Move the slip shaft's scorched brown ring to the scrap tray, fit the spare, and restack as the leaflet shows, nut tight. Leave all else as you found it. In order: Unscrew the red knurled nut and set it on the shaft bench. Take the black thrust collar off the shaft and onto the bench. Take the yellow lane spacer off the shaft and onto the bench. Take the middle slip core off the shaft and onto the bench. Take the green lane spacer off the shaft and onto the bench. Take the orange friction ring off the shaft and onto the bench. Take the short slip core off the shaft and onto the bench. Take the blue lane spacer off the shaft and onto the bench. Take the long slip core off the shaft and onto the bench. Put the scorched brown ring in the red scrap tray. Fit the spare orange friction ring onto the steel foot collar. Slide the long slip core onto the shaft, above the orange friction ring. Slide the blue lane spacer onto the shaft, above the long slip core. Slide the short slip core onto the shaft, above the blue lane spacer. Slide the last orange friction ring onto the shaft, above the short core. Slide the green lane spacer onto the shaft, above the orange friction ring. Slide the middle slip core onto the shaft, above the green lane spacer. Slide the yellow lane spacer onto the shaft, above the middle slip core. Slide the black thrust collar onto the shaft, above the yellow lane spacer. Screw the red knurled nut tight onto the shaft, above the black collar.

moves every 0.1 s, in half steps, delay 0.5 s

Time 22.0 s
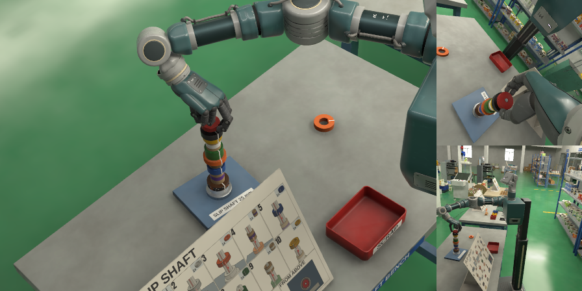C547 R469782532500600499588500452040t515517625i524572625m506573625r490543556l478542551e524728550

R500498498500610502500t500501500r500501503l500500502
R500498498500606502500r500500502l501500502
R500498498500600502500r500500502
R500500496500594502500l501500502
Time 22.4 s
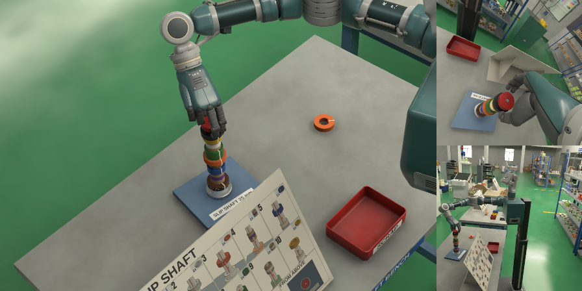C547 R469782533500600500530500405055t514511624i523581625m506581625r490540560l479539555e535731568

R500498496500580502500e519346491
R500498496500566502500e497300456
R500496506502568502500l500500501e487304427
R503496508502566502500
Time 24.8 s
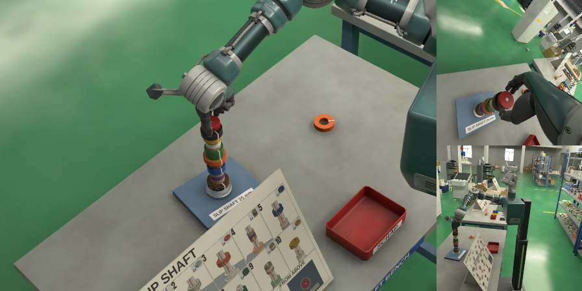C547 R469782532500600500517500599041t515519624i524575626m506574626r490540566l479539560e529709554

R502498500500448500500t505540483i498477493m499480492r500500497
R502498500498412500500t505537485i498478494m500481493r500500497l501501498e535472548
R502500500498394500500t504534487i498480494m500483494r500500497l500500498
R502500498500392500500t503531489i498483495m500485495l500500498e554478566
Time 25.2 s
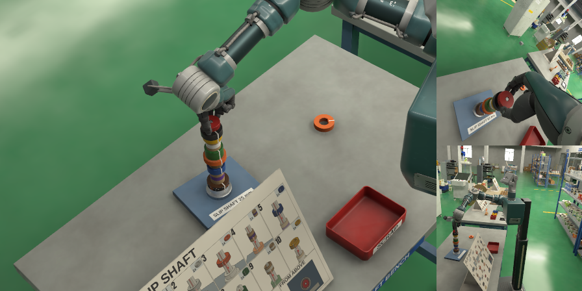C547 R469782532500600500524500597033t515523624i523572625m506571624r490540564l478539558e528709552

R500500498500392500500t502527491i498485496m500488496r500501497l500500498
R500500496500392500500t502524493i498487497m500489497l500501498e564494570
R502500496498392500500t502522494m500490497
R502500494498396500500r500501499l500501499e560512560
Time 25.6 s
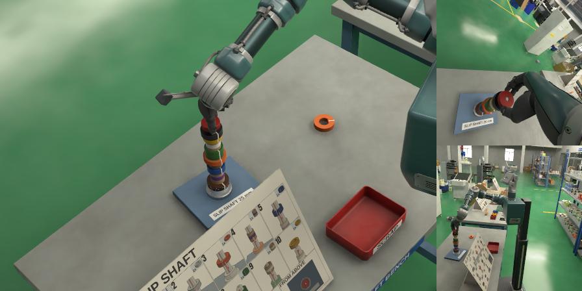C547 R469782532500600500490500599032t515524624i524572625m505570624r490540561l479540555e531706558

R502500494498408500500l500501499
R502500494498418500500t502524493i499486497m500488497r499501499e536498526
R504502494498426500500t503527492i498484497m500487496r499501499
R504500494498432500500t503528491i498484496m500486495
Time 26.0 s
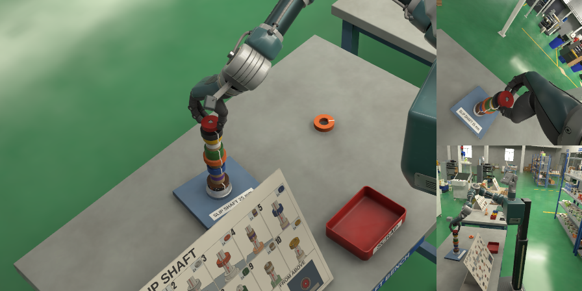C547 R469782533500600500416500554033t515523624i524572625m506571625r490541557l478541552e544703572

R502500494498438500500i498483496e509530517
R503500492498438498500t504527492r500501500
R503500492498436498500i499484496m500487496e497560516
R504502492498432498500t504526492i499485496e487570509
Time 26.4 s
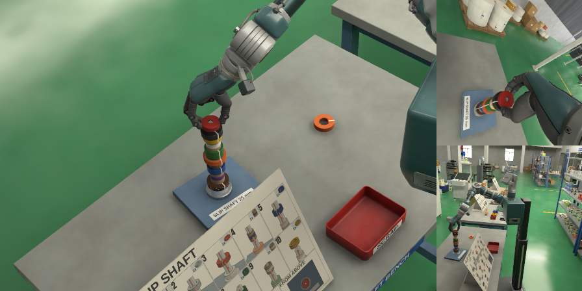C547 R469782533500600500400500498033t514523624i524572625m506571625r490542556l478542551e554704582

R504500492498426498500t504525492m500488496e482570501
R504500492498416498500t504524493i498486497e465570486
R504500492500404498500t504523493i498487497m500489496e446558467
R504500492500396498500m500489497e429546447
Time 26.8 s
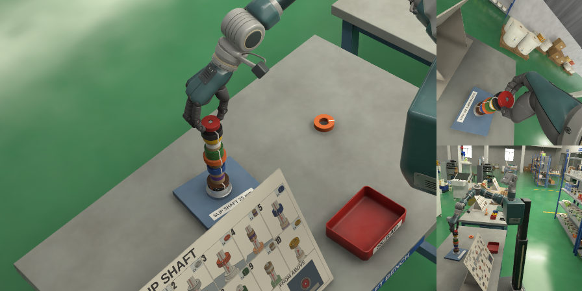C547 R469782533499600501412500452033t514523624i523572625m506571625r490543556l478542551e557709585

R504500492498392496500e420530429
R506500492498390496500t503525493e415520414
R506500494500390498500e416514404
R506500494502390498500
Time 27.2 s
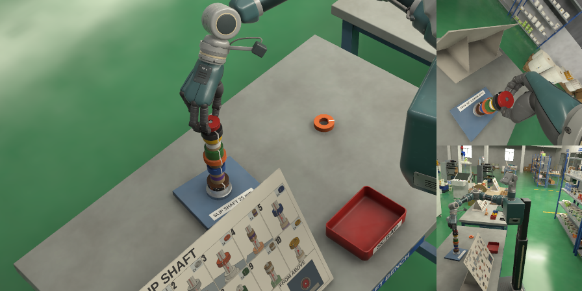C547 R469782533499600501449500414033t514523624i524572625m506571625r490543556l478542551e553722586

R506498494502392496500t503522494i499489497m500491497
R506498496502410496500t501509498i500495499m500496499
R506498496502434496500t499500500i500501500m500501500
R506498498502462498500t499499500i500501500
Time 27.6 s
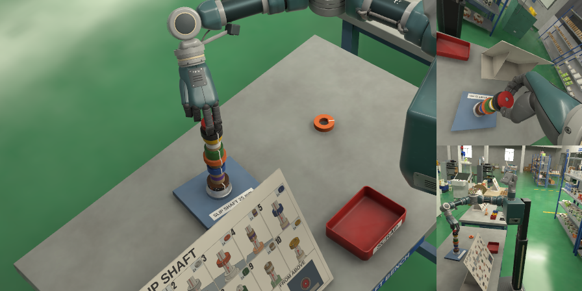C547 R469782533499600500533500406034t514522624i523571625m506570625r490543556l478542551e538728573

R504498498t499499500i500502500m500502500
R504500498500532500500t500499500i500503500m500503500
R502500496500578500500t500497500i500505500m500505500
R504500500500602500500t500492499i500508500m500509500r500500503l500499501
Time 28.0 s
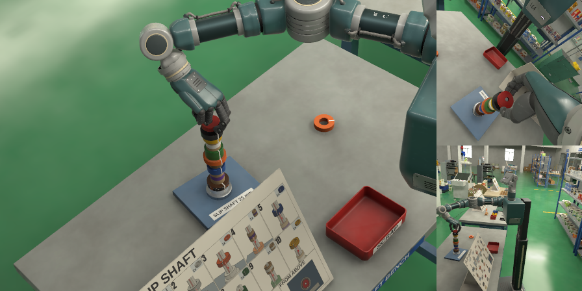C547 R469782532499600499586500449035t515521624i524572625m506570625r490543556l478542551e526729554

R504500500500608500500t501492499i500506500r500498506l501498505
R504498498500610500500t501496500i500503500r500496505l500499504
R502498496498610500500r500498505l500500504
R502498496498610500500t500501500r500499504l501499504
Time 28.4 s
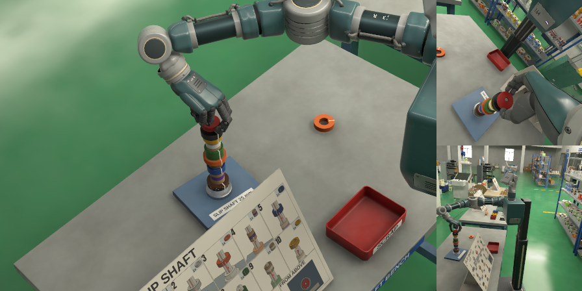C547 R469782532500600500583500445041t514518625i524575625m506573625r490543556l478542551e525729551

R502498496500610500500t500501500r500501503
R502498496500604502500r500500502l501499503
R502498496498596502500
R500498496498586502500
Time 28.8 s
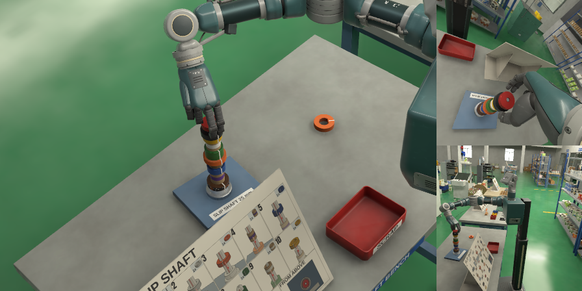C547 R469782533500600501521501402055t515511624i524581625m506581625r490540562l478540555e537732571

R500498496500572502500e509346485
R500498494500562502500e486274437
R500496504502566502500e476276402
R503498512502566500500
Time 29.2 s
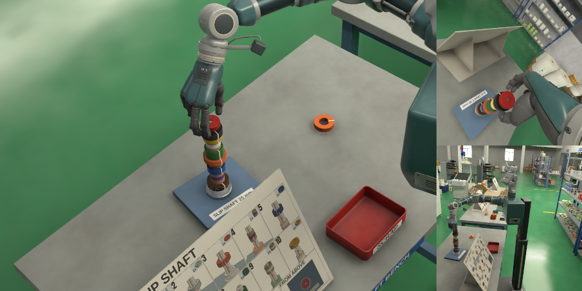C547 R469782533501600501447501415054t515512624i524581625m506581625r490540566l479539559e552731585

R503496510500554500500
R504500504500542500500e477432418
R502500502502540500500e485468453
R502500496500540500500e494502496
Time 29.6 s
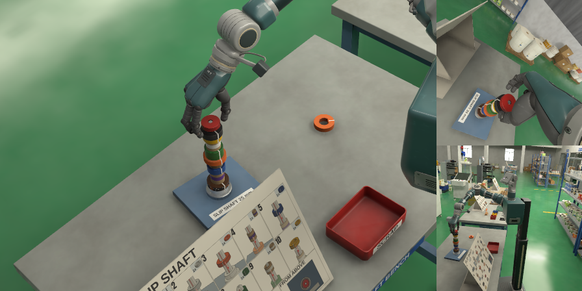C547 R469782531500600500418500443054t515512624i524581625m506581625r490540566l479539560e555708584

R500500496500548500500e497526522
R500500496500570500500e488548533
R500500496502592500500e470568528
R500500496502604500500e455572509
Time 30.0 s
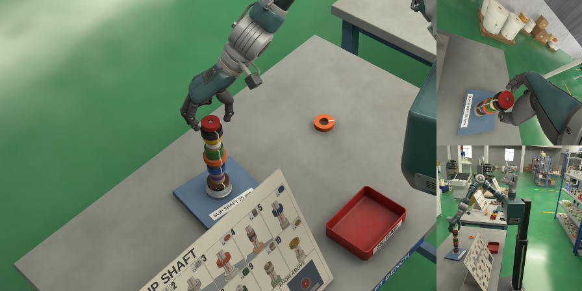C547 R469782533500600500401500483054t515512624i524581625m506581625r490540566l479539560e551680563

R500500494502606500500e444580494
R501500492502608500500e439586482
R502500496500608500500e438570462
R502502496500608498500
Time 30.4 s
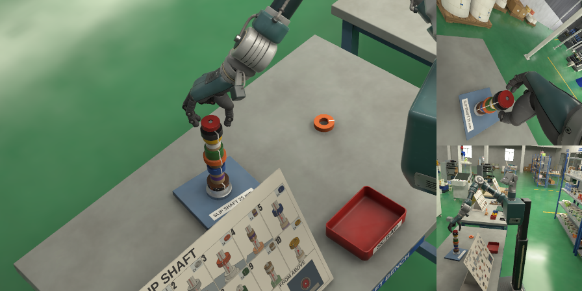C547 R469782533500600500404500527054t515512624i524581625m506581625r490540566l479539560e549684565

R502500494500604498500t500504500i500497500m500497500
R503500492500584498500t500509500i500491500m500491500e461530449
R502500496500558498500t500512500i500488500m500488500e474518462
R502500498502530498500t500501500i500499500m500499500
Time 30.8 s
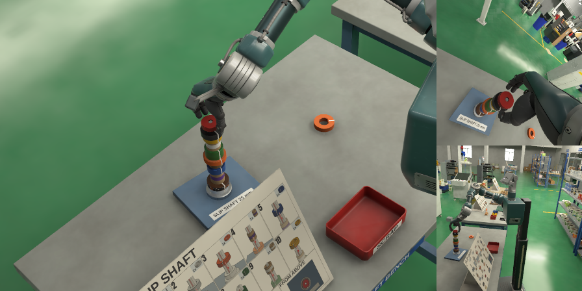C547 R469781533499600500451500587054t515512624i524581625m506581625r490540566l479539560e539700565

Rt501511498i499496499m500496499r500500499l500500499
R504500496500500500500t503528492i499488497m500488496r500500497l500500497
R502500498t504542483i498478494m499480492l501500497
Ri498478493m499481492r500500497l501501497
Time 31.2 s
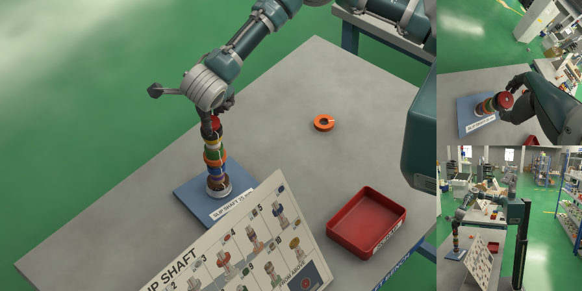C547 R469781532500600500516500599042t515518624i524575625m506575625r490540566l479539560e529708555

R502500500500490500500t504541482i497476493m499480492r500500497l501501497
R502500500500452500500t504540483i497477493
R502500500500414500500t503538485i497478494m500482494r500500497l500500498
R502500500498396500500t503535487i498480495m501484495l500500498e546468559
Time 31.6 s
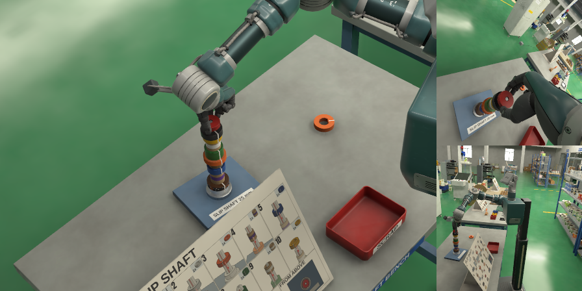C547 R469782532500600500524500597035t516523624i524573625m506572625r490540565l479539558e528709552

R502500500498392500500t502532489i498482496m501486496r500501497l500500498
R502500498500392500500t502528491i498484496m501487496l500501498
R502502498500392500500t502525493i498486497m500489497e562496570
R502502496498392500500t501522494i498488497m500490497r500501499l500501499
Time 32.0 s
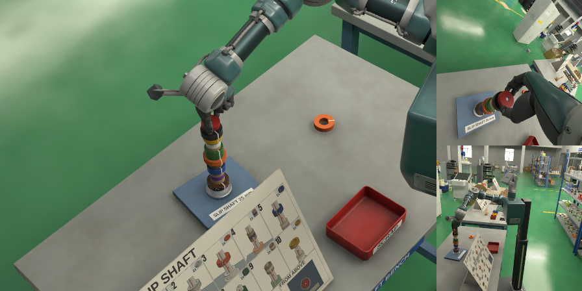C547 R469782532500600500501500600033t515524624i524572625m505571624r490540561l479540554e529708554

R502502494498394500500t501521494m500491497l500501499
R502502494498406500500t501520495r500501499e551512547
R502502494498416500500t501522494i498487497m500489497r499501499e536498526
R502502494498424498500t502528491i498483496m500486495r499502499
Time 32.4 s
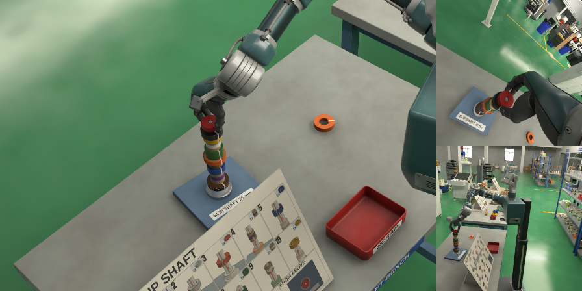C547 R469781533500600500430500571033t515523624i524572625m506571625r490541557l479540552e540703568

R502502494498432500500t503530490m500485495
R502502494498436500500
R504500494498438500500e505540516
R502502494498436498500
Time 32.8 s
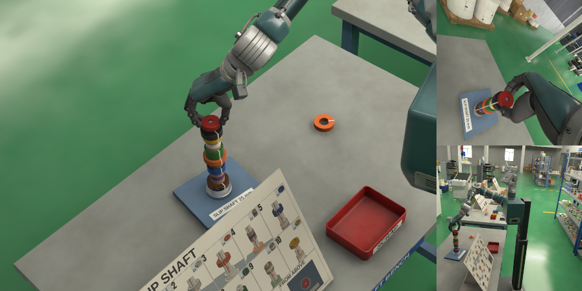C547 R469781533500600501400500507034t515523624i524572625m506572625r490542556l478542551e552704581

R502502494498432498500t505528491m500486495
R502502494498428498500e480572501
R503502492498416498500t505526492i498486496m500487496
R504500492498404498500m500488496
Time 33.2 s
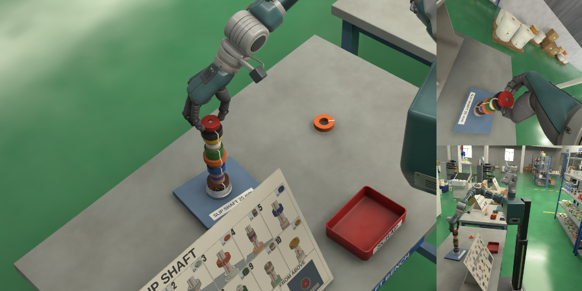C547 R469781533500600501409500458033t513523624i524572625m506572625r490543556l478542551e557706585

R504500492498398498500t504526492e431544450
R504500492498394498500e418526431
R504500492500390498500e415520416
R504500494500390498500t504528491e416512402
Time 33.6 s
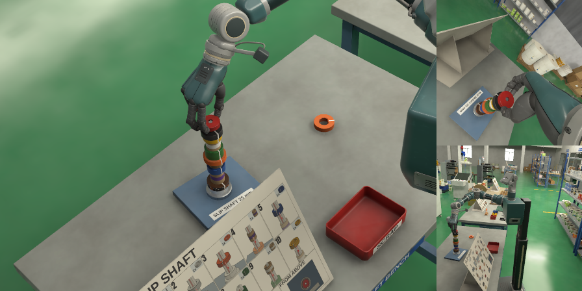C547 R469781533500600501441500419033t514523624i524571625m506571625r490543556l478542551e555719587

R504500494500392498500
R504500494500392498500t504526492i498487497
R506498494502408496500t501512498i499494499m500495499
R506498494502430496500t499500500i500501500m500501500
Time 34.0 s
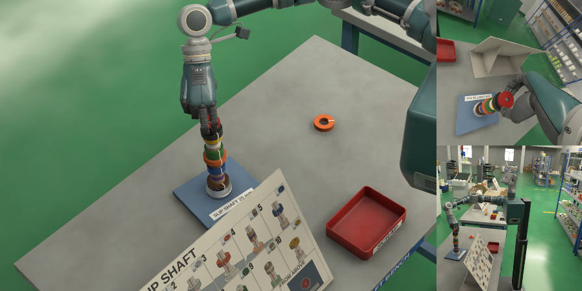C547 R469781533499600500512500401034t514523624i524571625m506571625r490543556l478542551e543727577

R504498496502458498500t499499500
Rt499499500i500502500m500502500
R504500498502528500500t499499500i500502500m500503500
R504502498500574500500t499498499i500504500m500504500
